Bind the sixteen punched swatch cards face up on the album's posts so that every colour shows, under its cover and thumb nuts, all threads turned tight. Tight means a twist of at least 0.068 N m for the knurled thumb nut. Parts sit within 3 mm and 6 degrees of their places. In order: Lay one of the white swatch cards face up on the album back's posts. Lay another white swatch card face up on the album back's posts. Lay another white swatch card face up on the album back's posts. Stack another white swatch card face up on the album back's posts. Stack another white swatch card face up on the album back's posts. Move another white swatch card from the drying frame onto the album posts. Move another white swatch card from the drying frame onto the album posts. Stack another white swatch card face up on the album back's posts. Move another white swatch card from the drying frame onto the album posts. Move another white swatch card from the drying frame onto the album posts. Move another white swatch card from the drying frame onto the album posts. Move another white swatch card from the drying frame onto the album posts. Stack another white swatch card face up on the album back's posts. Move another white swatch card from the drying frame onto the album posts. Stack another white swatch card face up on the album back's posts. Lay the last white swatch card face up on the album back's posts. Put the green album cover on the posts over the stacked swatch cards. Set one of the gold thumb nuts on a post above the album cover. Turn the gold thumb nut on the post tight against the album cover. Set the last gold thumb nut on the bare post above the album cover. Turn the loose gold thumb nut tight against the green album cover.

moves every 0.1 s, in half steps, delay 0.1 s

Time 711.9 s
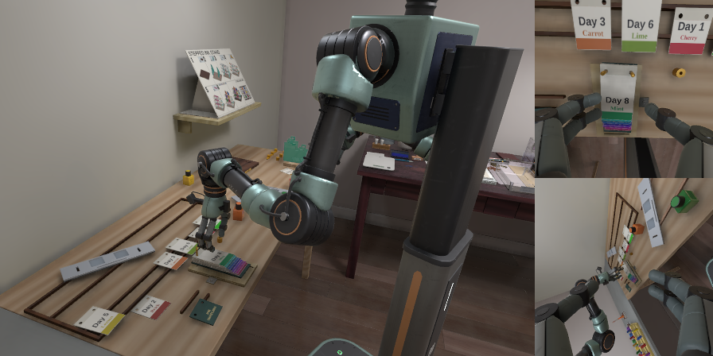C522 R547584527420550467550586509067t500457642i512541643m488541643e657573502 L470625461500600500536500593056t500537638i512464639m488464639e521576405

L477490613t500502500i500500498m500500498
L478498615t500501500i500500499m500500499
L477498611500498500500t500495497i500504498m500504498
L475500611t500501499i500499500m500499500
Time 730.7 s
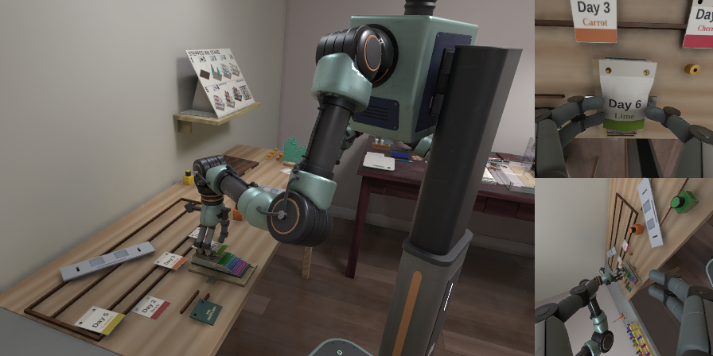C522 R547584527420550467550586509067t500457642i512541643m488541643e657573502 L471632453504600500536499593049t500534632i512469631m488468631e520572393

L502498502500500498500
L504500499
L504498497
L501498496
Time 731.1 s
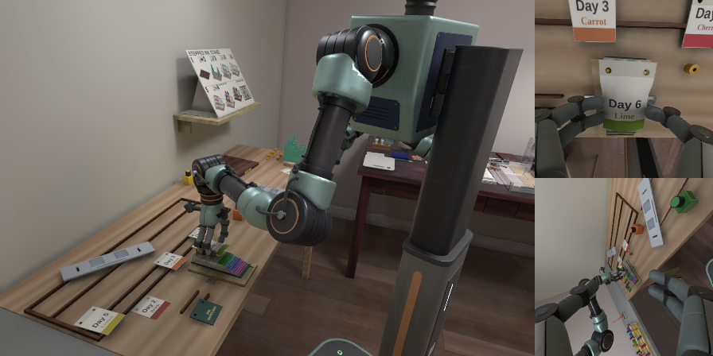C522 R547584527420550467550586509067t500457642i512541643m488541643e657573502 L471632454506600500536498593049t500534632i512469631m488468631e520572393

hold
L500502500
L500502500500500498500
L502502500
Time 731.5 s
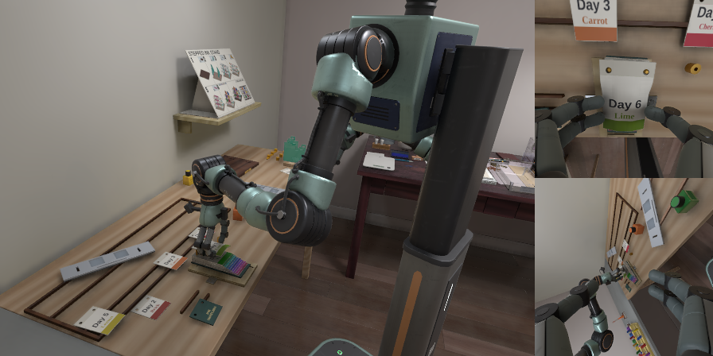C522 R547584527420550467550586509067t500457642i512541643m488541643e657573502 L471632453506600499536498593049t500534632i512469631m488469631e520572393

L502500500
hold
hold
hold
L502504500501500506500
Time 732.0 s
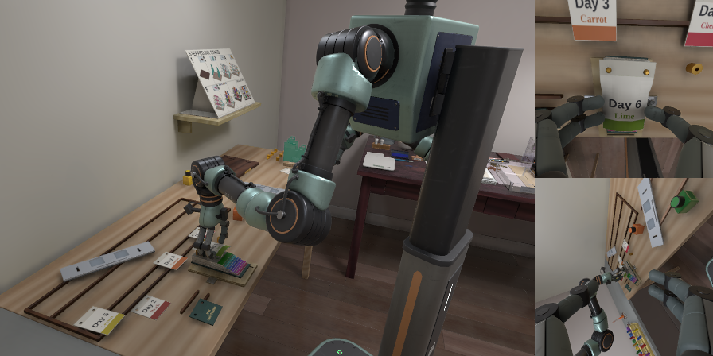C522 R547584527420550467550586509067t500457642i512541643m488541643e657573502 L471632453507600499536498593049t500534632i512469631m488469631e520572394

L504512499502500512500
L504516499
L500514500
L500514498
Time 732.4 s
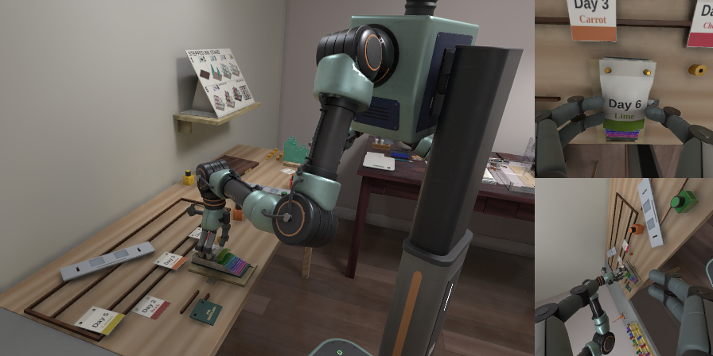C522 R547584527420550467550586509067t500457642i512541643m488541643e657573502 L471635453501600500536499593049t500534632i512469631m488469631e523573394

L502514498m500501500
L504506497t500499500i500501500
L502496500t500501501i500499501m500499500
L502490500500502502500t500503503i500498503m500498502
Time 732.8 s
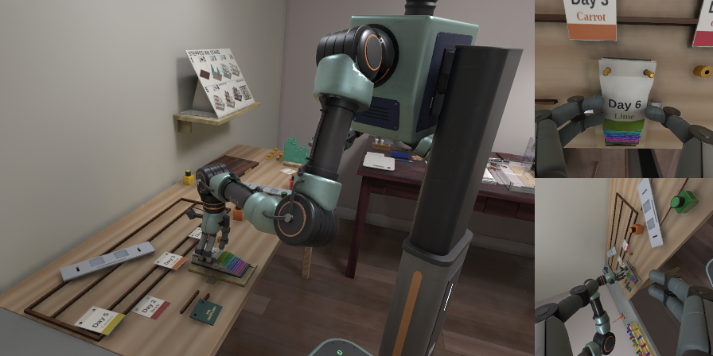C522 R547584527420550467550586509067t500457642i512541643m488541643e657573502 L471637453501600500536499593049t500535632i512468631m488468631e523573394

L502486502t500504505i500496505m500496504
L502484502t500505507i500493510m500492511
L502486502t500505507i500496507m500496508
L502490500t500503505i500495506m500495507
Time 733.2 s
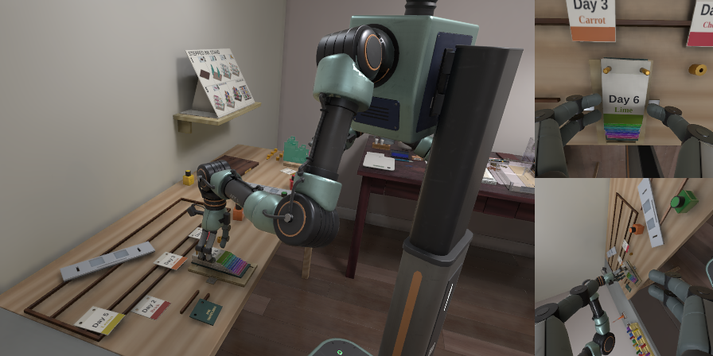C522 R547584527420550467550586509067t500457642i512541643m488541643e657573502 L472634453501600500537499593063t500541640i512461641m488460640e523572393

Lt500501502m500498503
L502498500498500502500
hold
L502498500500500500500
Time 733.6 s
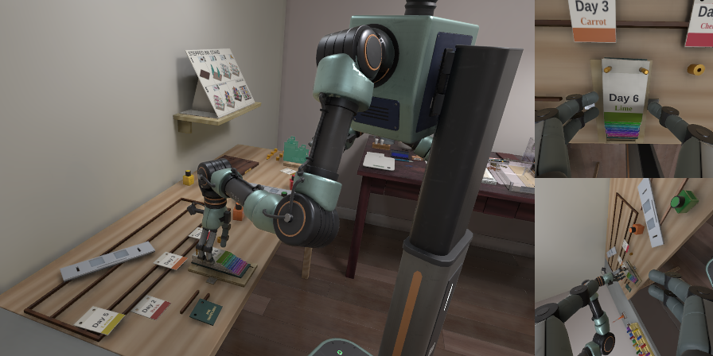C522 R547584527420550467550586509067t500457642i512541643m488541643e657573502 L472634453500600500537500593066t500542642i512458643m488458643e523573393

Lt500501500
hold
L500494498t500498497i500504494m500504494
L495470493500498500500t500495495i500503497m500503497
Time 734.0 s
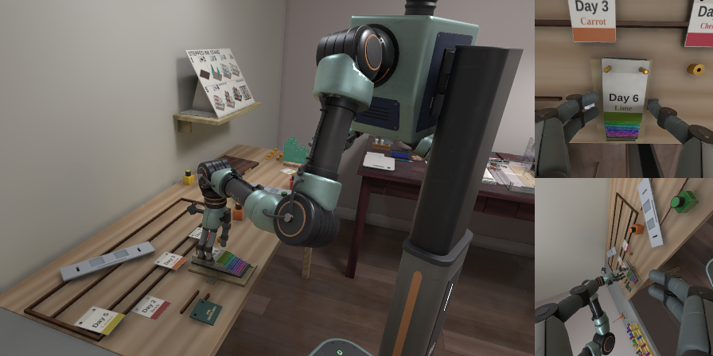C522 R547584527420550467550586509067t500457642i512541643m488541643e657573502 L472634453500600500537500593065t500542641i512460642m488460642e523572393

L485448484500496500500t500492499i500505500m500505500
L463448459500496500500t500500499i500502497m500502497
L441460436500496500500t500498498i500501499m500501499
L427478422500496500500t500492499i500507498m500507498
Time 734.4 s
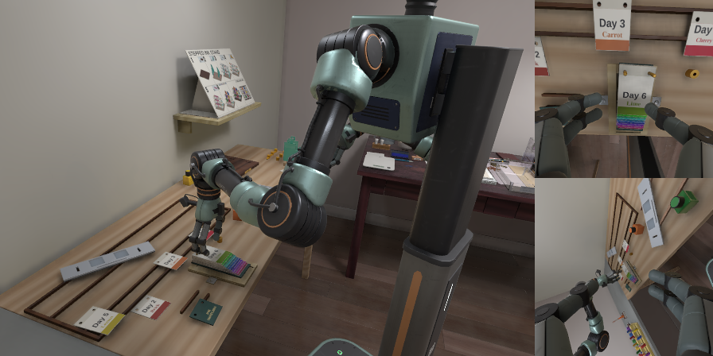C522 R547584527420550467550586509067t500457642i512541643m488541643e657573502 L464624446500600500534500594056t500537638i512464638m488464638e511561381

L423492421502496500500t500502500i500500498m500500498
L420496418500496500500t500501500i500500499m500500499
L422498417500496500500t500495498i500504499m500504499
L425498421500496500500t500501499i500499500m500499500
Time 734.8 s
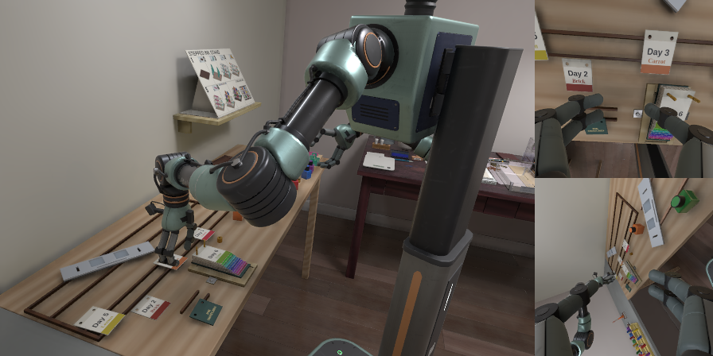C522 R547584527420550467550586509067t500457642i512541643m488541643e657573502 L448623429501600500532500595051t500534637i512466637m488466637e498543371

L424498419500496500500t500503498i500497499m500497499
L422498419500496502500i500496499m500496499
L424498419500496502500
L425500421500496500500
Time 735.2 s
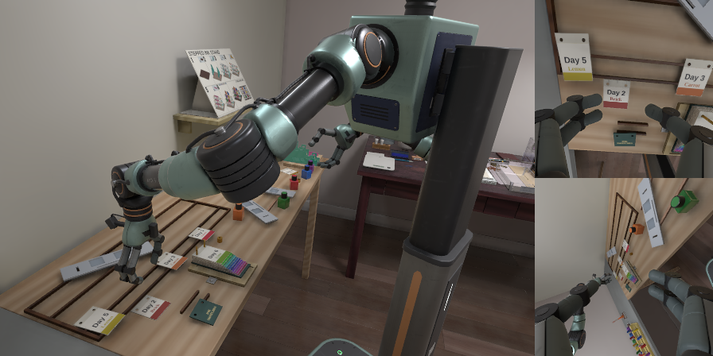C522 R547584527420550467550586509067t500457642i512541643m488541643e657573502 L432624412501600501529499596055t500537635i512464637m488464637e492535370

L427508423500496500500
L439532437498496502500
L458554454
L480560475498498500500
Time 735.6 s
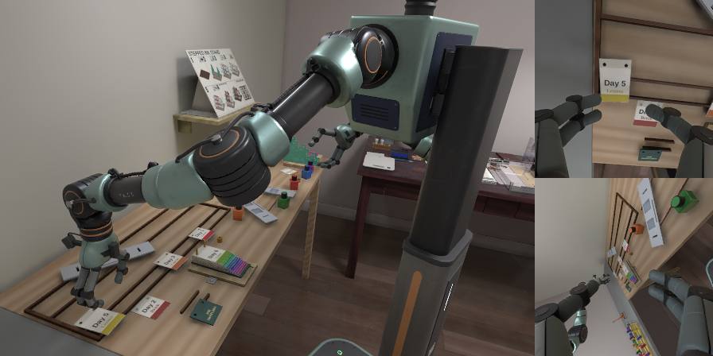C522 R546584527420550467550586509067t500457642i512541643m488541643e657573502 L418630398501600501526499596056t500537635i512464636m488464636e490543379

L494550491
L502528500
hold
hold
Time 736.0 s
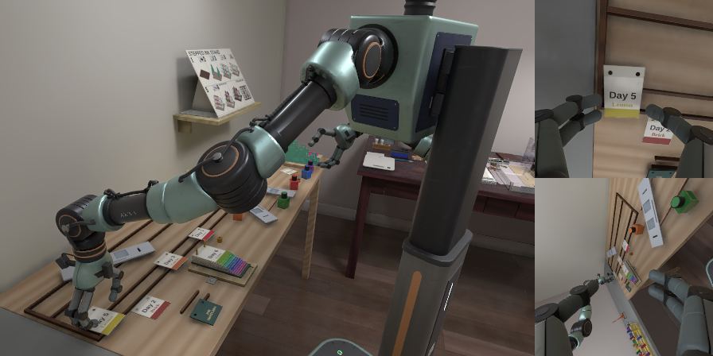C522 R546584527420550467550586509067t500457642i512541643m488541643e657573502 L417637397501600500526499597056t500537635i512464636m488464636e490548384

L502498500
hold
hold
hold
hold
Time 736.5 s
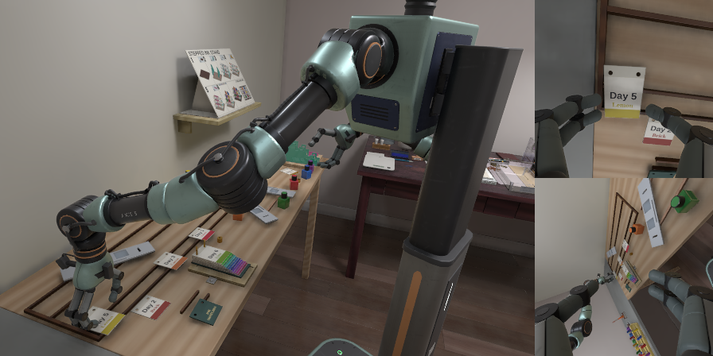C522 R546584527420550467550586509067t500457642i512541643m488541643e657573502 L417637397501600500526500597056t500537635i512464636m488464636e489548385

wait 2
L504496501
hold
L504496499
hold
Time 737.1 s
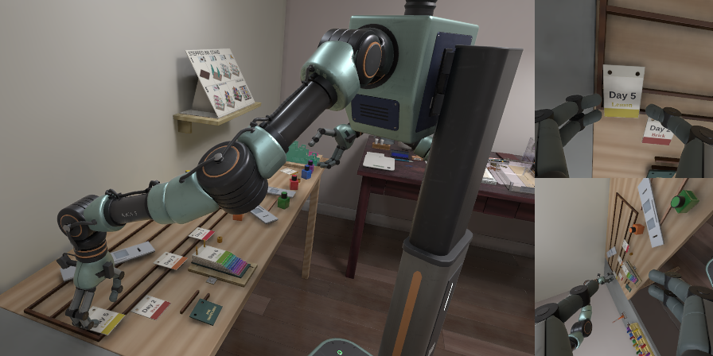C522 R546584527420550467550586509067t500457642i512541643m488541643e657573502 L417637397501600500526500597056t500537635i512464636m488464636e490548384

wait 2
L500510500500502502500
L498524498
L498528498
L500522500
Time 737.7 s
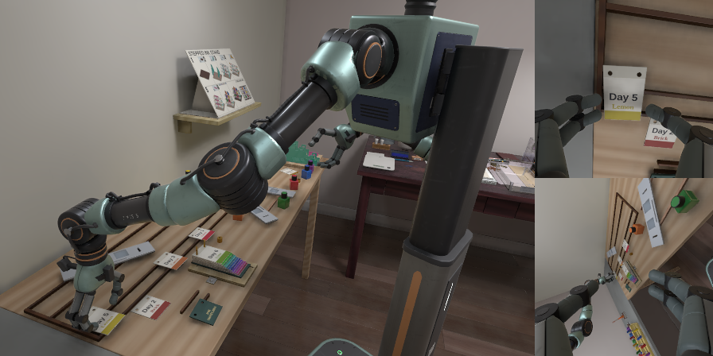C522 R547584527420550467550586509067t500457642i512541643m488541643e657573502 L417640397500600500527500596056t500537635i512464636m488464636e489551388

L502514500
L504510499
hold
L502504502500500500500
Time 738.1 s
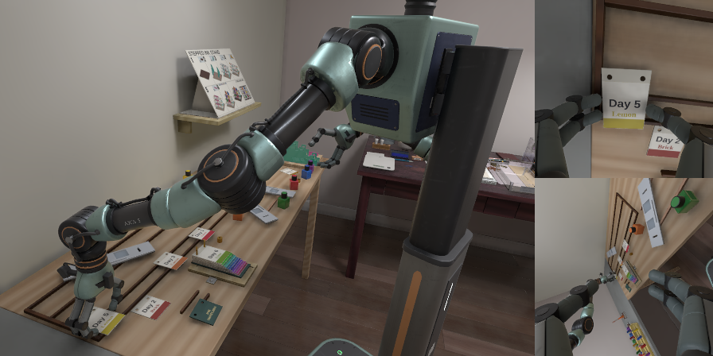C522 R547584527420550467550586509067t500457642i512541643m488541643e657573502 L417643397500600500527500596056t500537635i512464636m488464636e489552390

hold
Lt500498498i500504495m500504495
Lt500495494i500505495m500505495
Li500505496m500505496
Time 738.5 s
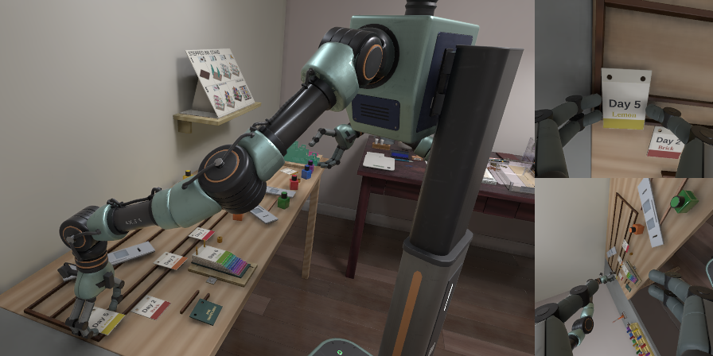C522 R547584527420550467550586509067t500457642i512541643m488541643e657573502 L417643397500600499527501596052t500536634i512466633m488466633e489552390

Lt500499500i500500502m500500502
hold
Lt500499501i500500501m500500501
hold
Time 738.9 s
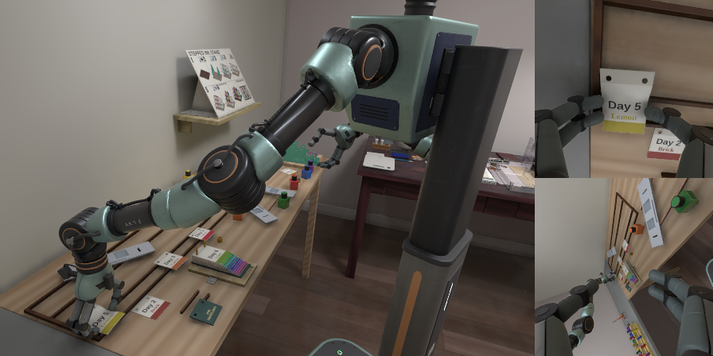C522 R547584527420550467550586509067t500457642i512541643m488541643e657573502 L417643397500600500527500596050t500535633i512467633m488467634e489552390

L502496500i500501499m500501499
L502490500t500498499m500501499
L502478500
L502466500
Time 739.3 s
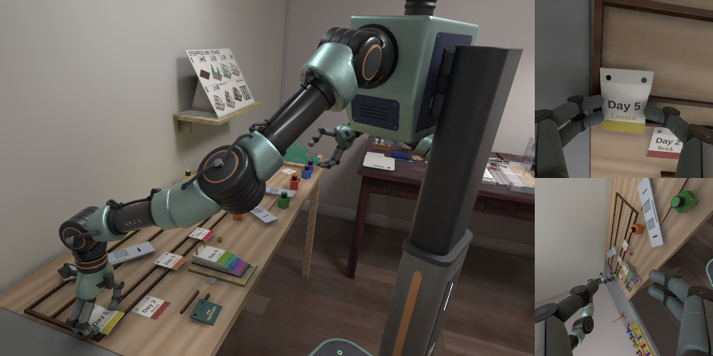C522 R546584527420550467550586509067t500457642i512541643m488541643e657573502 L417643397500600500527500596049t500534632i512468633m488467633e489551388

L504450499
L502434500
L502430500
L504436499
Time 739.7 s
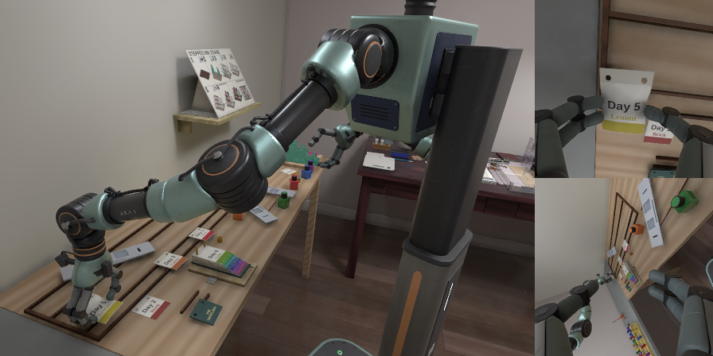C522 R546584527420550467550586509067t500457642i512541643m488541643e657573502 L416632397500600500527500596049t500533632i512468633m488467633e489544380

L504458501
L502482502
hold
hold
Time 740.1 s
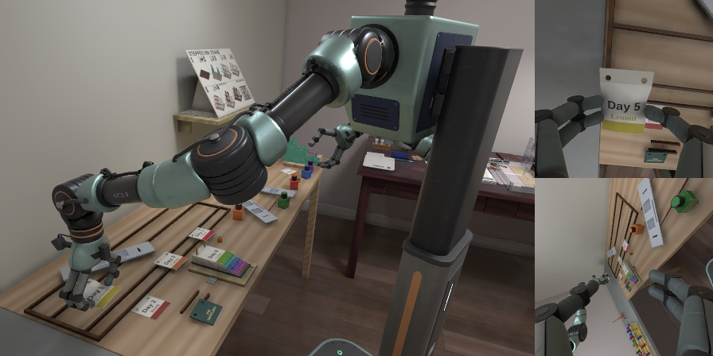C522 R547584527420550467550586509067t500457642i512541643m488541643e657573502 L417625397500600500527500596049t500533632i512468633m488467633e489540377

hold
hold
L525496520500502500500
L548496545498504500500
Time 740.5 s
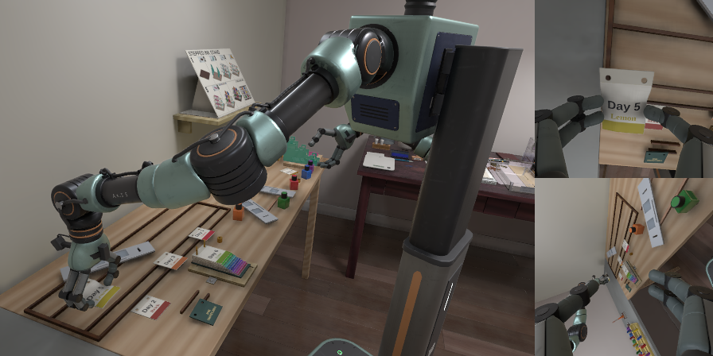C522 R546584527420550467550586509067t500457642i512541643m488541643e657573502 L418625398500600500527500596049t500533632i512468633m488467633e489539376

L569494564498504500500
L579494575498504500500
L586494580500504498500
L584494582500504498500
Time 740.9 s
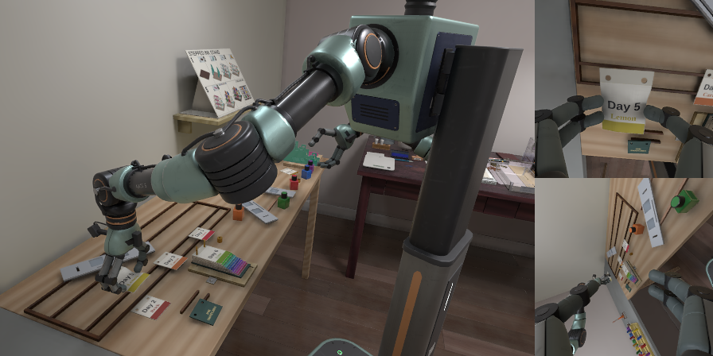C522 R547584527420550467550586509067t500457642i512541643m488541643e657573502 L433625413500600498530502595049t500533632i512468633m488467633e493536371

L582496580500504498500
L584496580500504498500
L584496580
L584494582498504498500
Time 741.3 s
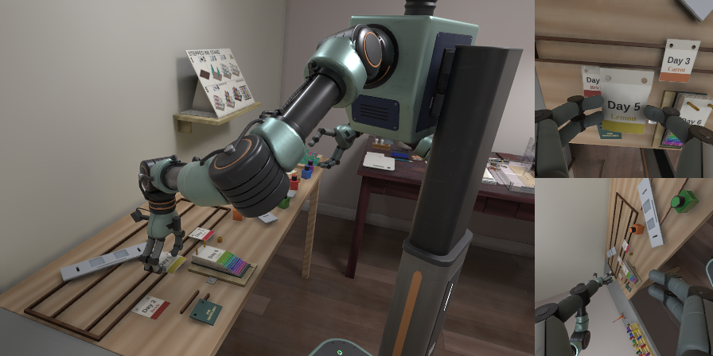C522 R546584527420550467550586509067t500457642i512541643m488541643e657573502 L450624429501600498532502595049t500533632i512468633m488467633e499545372

L584494582498504498500
L582496580498504500500
L581504576
L569512566500502498500
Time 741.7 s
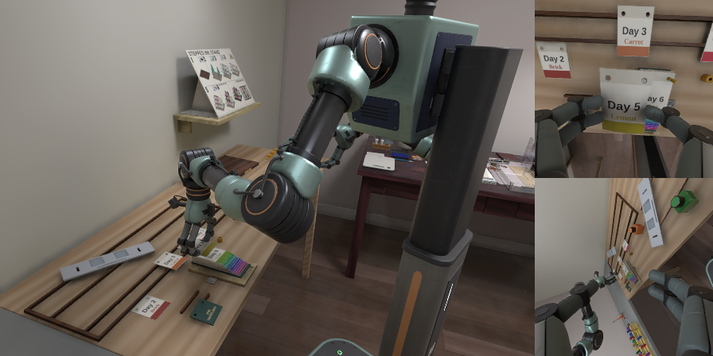C522 R547584527420550467550586509067t500457642i512541643m488541643e657573502 L467624446500600496535503594049t500533632i512468633m488467633e513564384

L550524547500502498500
L528530526
L511524508
L504510501
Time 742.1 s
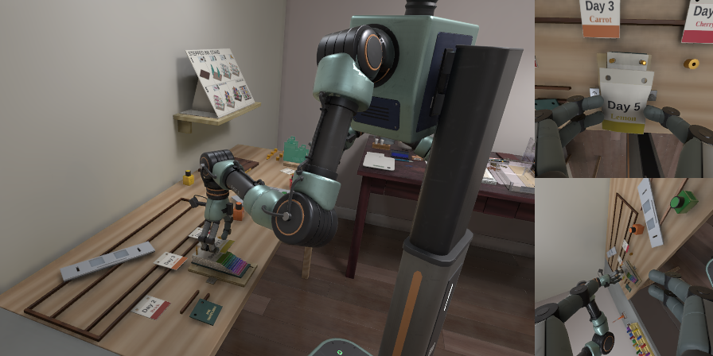C522 R547584527420550467550586509067t500457642i512541643m488541643e657573502 L474629453501600496536503593049t500533632i512468633m488467633e523573393

hold
hold
hold
hold
hold
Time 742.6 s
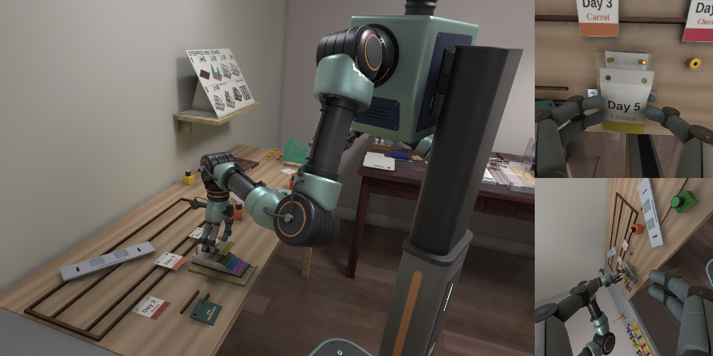C522 R547584527420550467550586509067t500457642i512541643m488541643e657573502 L474629453501600496536503593049t500533632i512468633m488467633e523573393

hold
hold
L500500498
hold
L500500500
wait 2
L490500504500500498500
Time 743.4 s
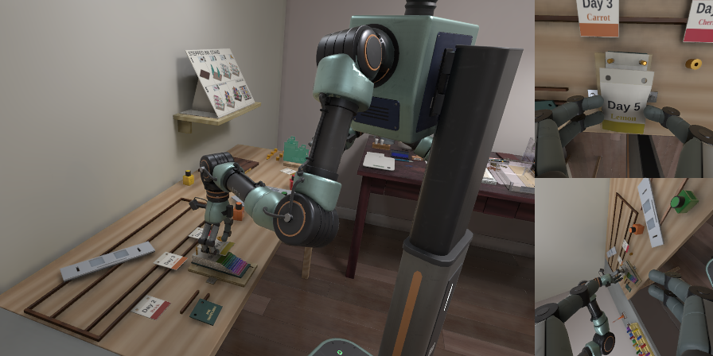C522 R547584527420550467550586509067t500457642i512541643m488541643e657573502 L474630453501600496536503593049t500533632i512468633m488467633e523573394

L481500507497500496500
L479500507497500496500
L483502507499500496500
L492504503500500498500
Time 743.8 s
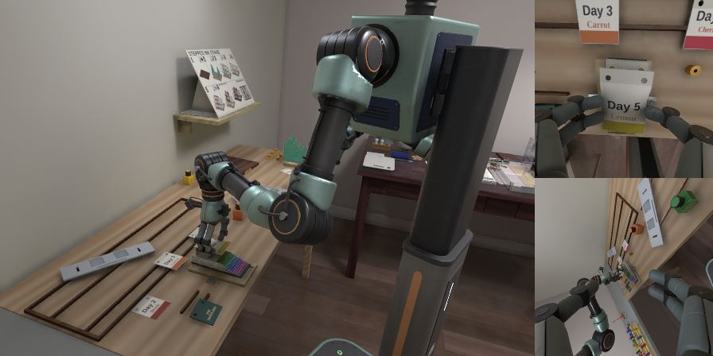C522 R547584527420550467550586509067t500457642i512541643m488541643e657573502 L470630454504600495536503593049t500533632i512468633m488467633e520573397

L498508500
L500506500500500500500
L500502500500500498500
hold
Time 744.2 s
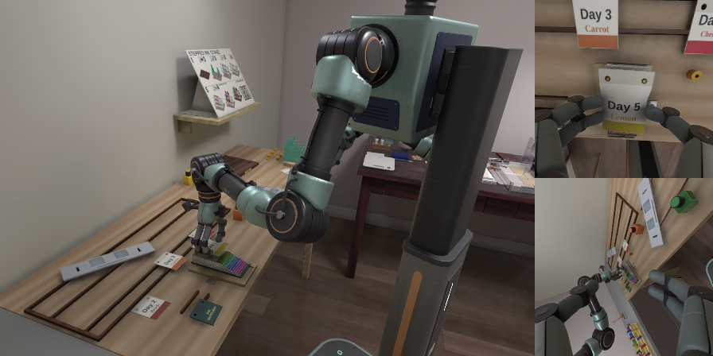C522 R547584527420550467550586509067t500457642i512541643m488541643e657573502 L469632454505600495536503593049t500533632i512468633m488467633e519574399

L502498502498500498500
L504498499
L504498497
hold
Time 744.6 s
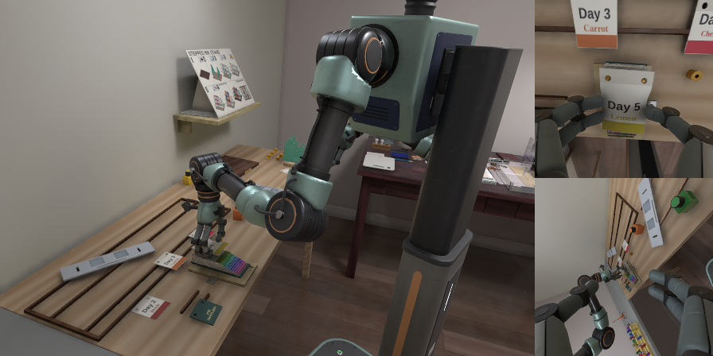C522 R547584527420550467550586509067t500457642i512541643m488541643e657573502 L469632454506600494536504593049t500533632i512468633m488467633e519574399

L500500498
L500502498500500498500
L500502500
hold
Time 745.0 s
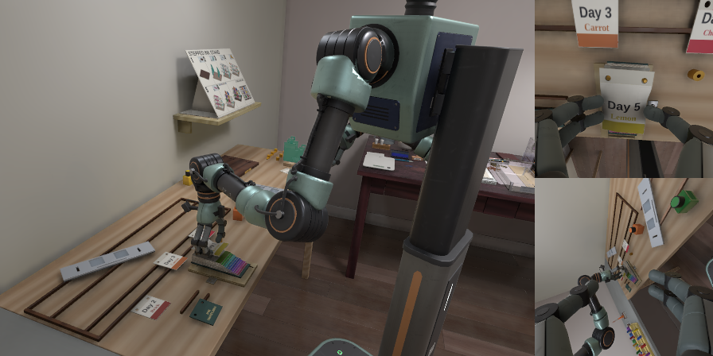C522 R547584527420550467550586509067t500457642i512541643m488541643e657573502 L469632454507600494536504593049t500533632i512468633m488467633e519574400

hold
hold
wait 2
L504504499503500506500
L504510499504500510500
